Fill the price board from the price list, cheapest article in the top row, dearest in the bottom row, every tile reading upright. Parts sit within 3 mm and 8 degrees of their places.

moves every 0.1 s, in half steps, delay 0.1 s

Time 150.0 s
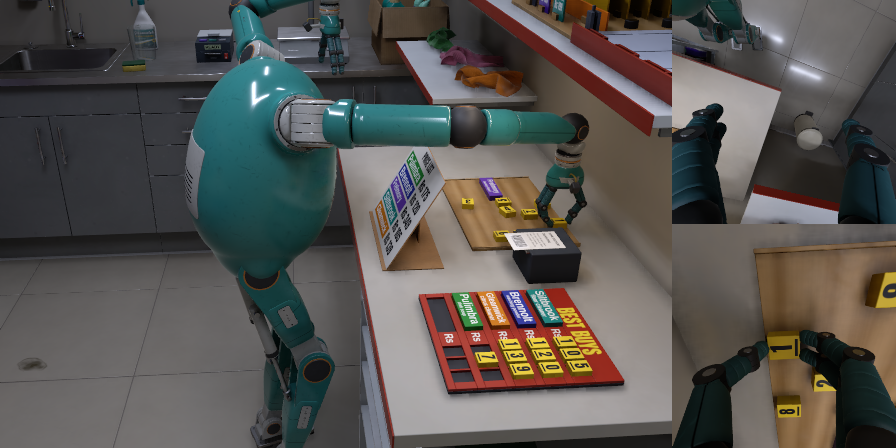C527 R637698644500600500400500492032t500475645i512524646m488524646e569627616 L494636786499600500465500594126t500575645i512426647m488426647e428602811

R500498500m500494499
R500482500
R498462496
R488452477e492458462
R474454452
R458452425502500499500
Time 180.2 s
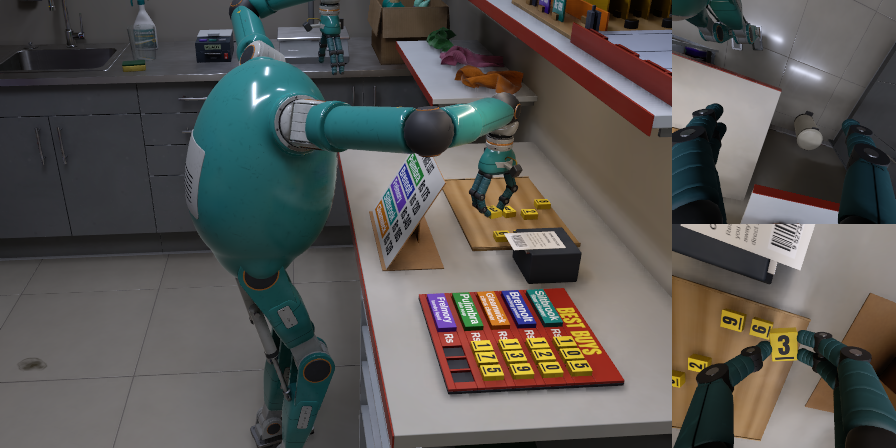C527 R590679620499600497411497455025t500479645i512521647m488521646e544612568 L494636786499600500465500594126t500575645i512426647m488426647e428603811

R489486378496462500500
R484496378496462502500
R480508378498464501500
R475516381497462499500
R470516381496462500500
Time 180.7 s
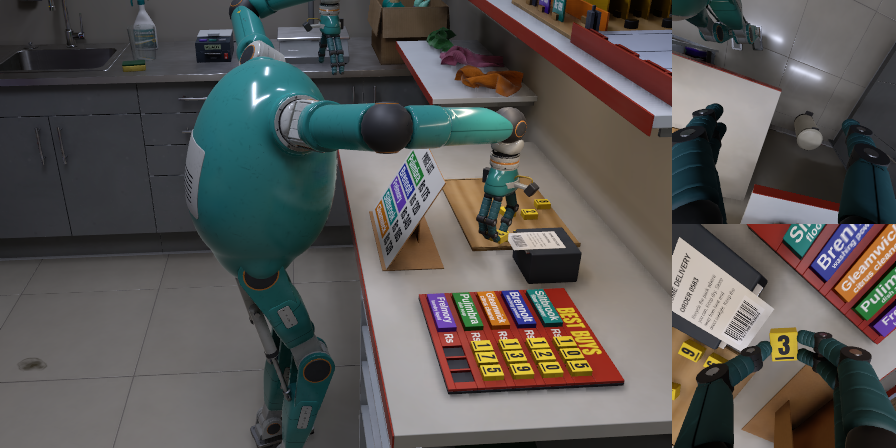C527 R587677590500600495429496430025t500479645i512521647m488521646e524606556 L494636786499600500465500594126t500575645i512426647m488426647e428603811

R466516383496462500500
R462518383497462499500e432482485
R457518385497462499500
R453516387497462499500
R448518390497462499500
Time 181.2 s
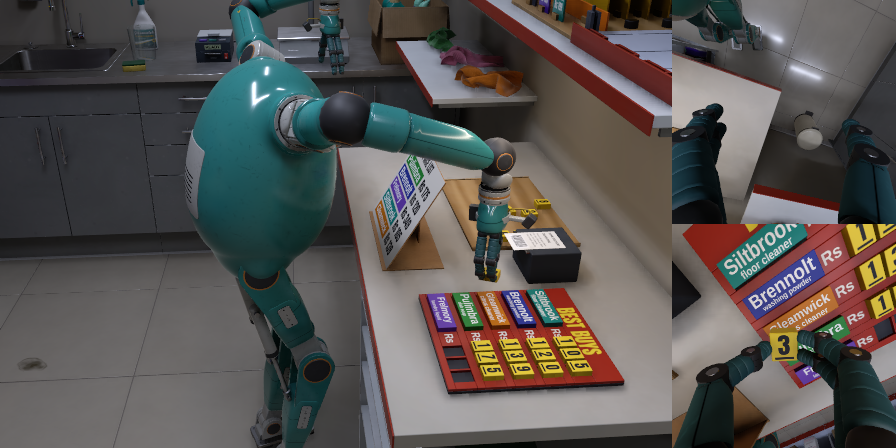C527 R575682555503600493461494408025t500479645i512521647m488521646e506600551 L494636786499600500465500594126t500575645i512426647m488426647e428602811

R446516391496462497500
R442516392496462497500e452496497
R440518396497462499500e458504496
R448522412497468499500
R457524432497474499500
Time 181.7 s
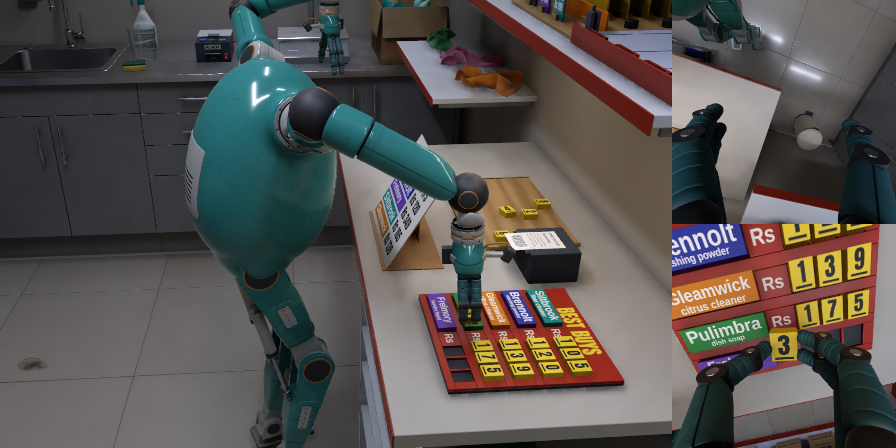C527 R561686528506599492492493401025t500479645i512521647m488521646e492598551 L494636786499600500465500594126t500575645i512426647m488426647e428603811

R472522456499482498500
R483520475499488498500
R493512490
R498504496
hold
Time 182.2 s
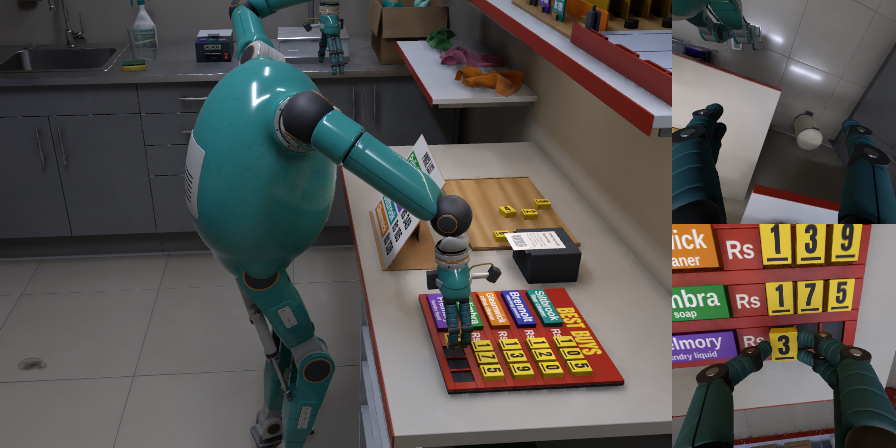C527 R554692517509599492507492401025t500479645i512521647m488521646e489599550 L494636786499600500465500594126t500575645i512426647m488426647e428603811

hold
R500510500499500503500
R498518501500500504500
R500518500499500503500
R500514500
R496508502500500500500
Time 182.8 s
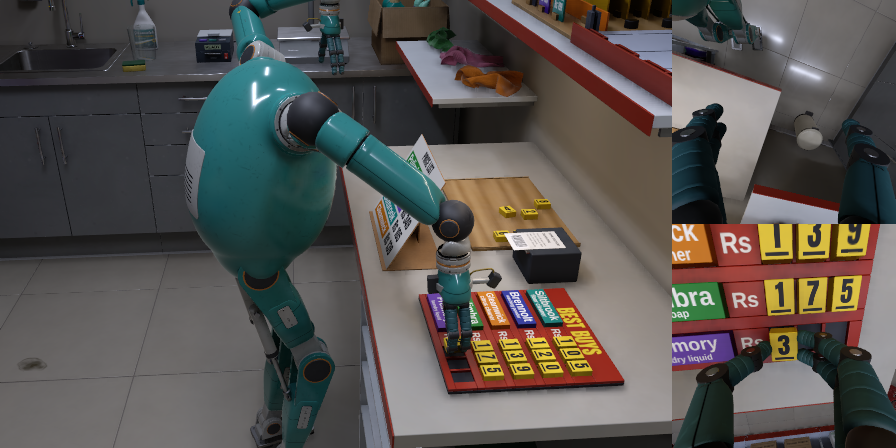C527 R554694517507599492507491401025t500479645i512521647m488521646e492599550 L494636786499600500465500594126t500575645i512426647m488426647e428603811

R496504504504500503500
R500506500509500509500
R505508497512500516500
R505506497509498513500
hold
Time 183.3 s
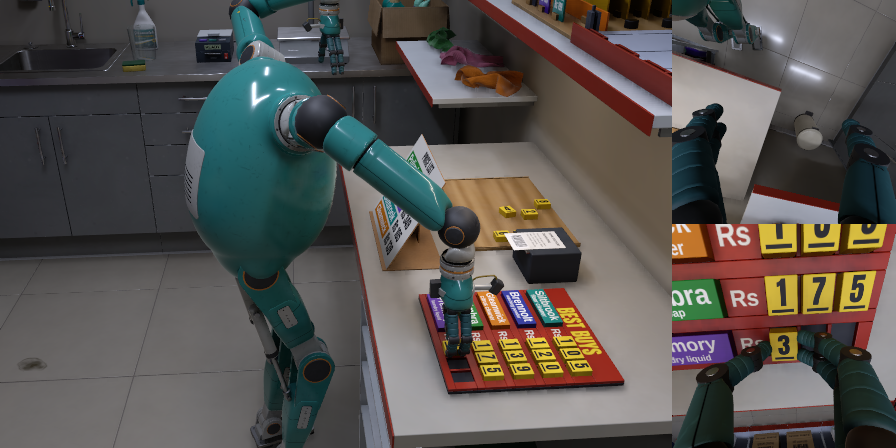C527 R554696517500600497507497400025t500479645i512521646m488521646e497601550 L494636786499600500465500594126t500575645i512426647m488426647e428603811

hold
hold
R500502500t500506498i500495498m500494498
Rt500502500i500498500m500498500
R500500500t500499500i500501500m500501500
R500496500t500498500i500502500m500502500
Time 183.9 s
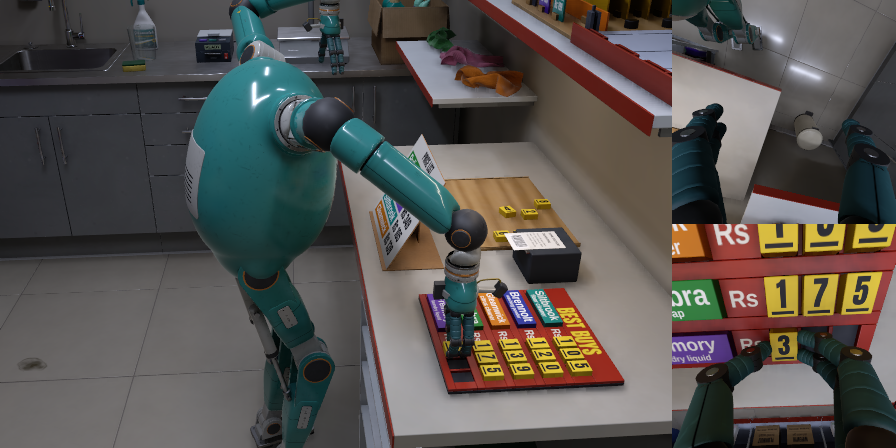C527 R554697517498600499508499400026t500478645i512522646m488521647e498602550 L494636786499600500465500594126t500575645i512426647m488426647e428603811

R500484500t500497500i500503500m500503500
R502470504t500501500i500500499m500500499
R508466525t500496500i500504500m500504500
R519468553500498500500t500495500i500504500m500505500
R532472582500496500500e489494501
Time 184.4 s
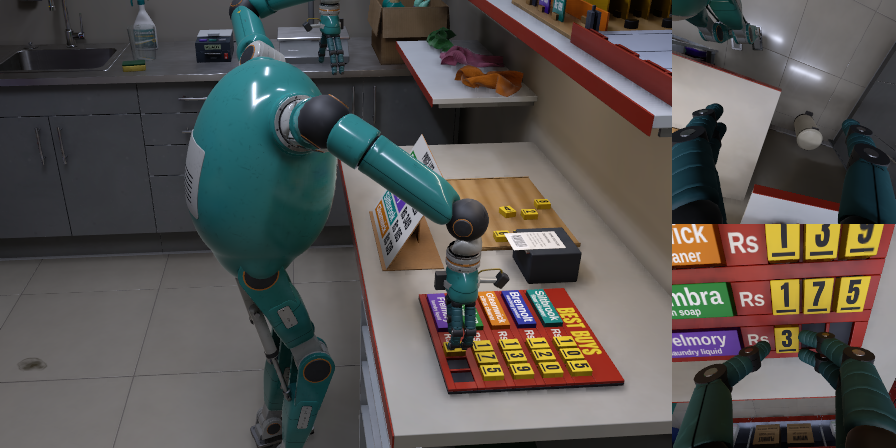C527 R555692518498600499508499400030t500476645i512524646m488524646e496600550 L494636786499600500465500594126t500575645i512426647m488426647e428603811

R540476603502494499500t500497500e498498501
R543480613502494499500m500501500e512498501
R542484616501494502500i500501500e523502502
R544484616500494500500
R544486616
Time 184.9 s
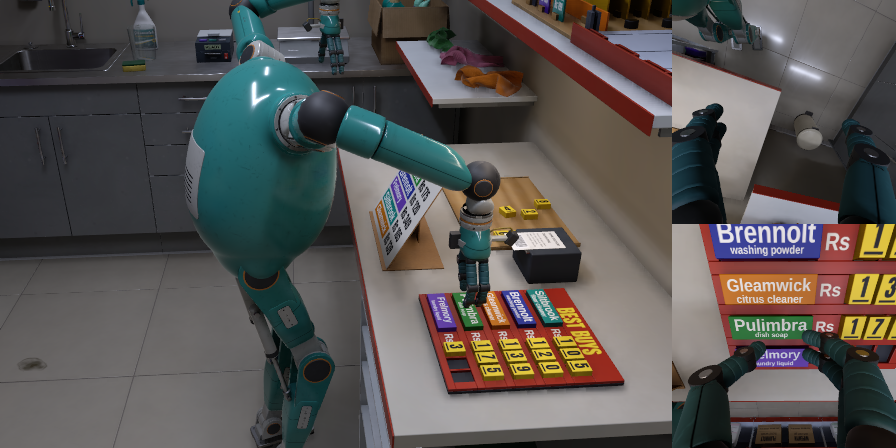C527 R565685547499600499513499401040t500471646i512528647m488528647e497599550 L494636786499600500465500594126t500575645i512426647m488426647e428602811

R544484616502496499500
R545484618502494499500
R544484616502494499500
R542484617502494499500
R542484617500494500500
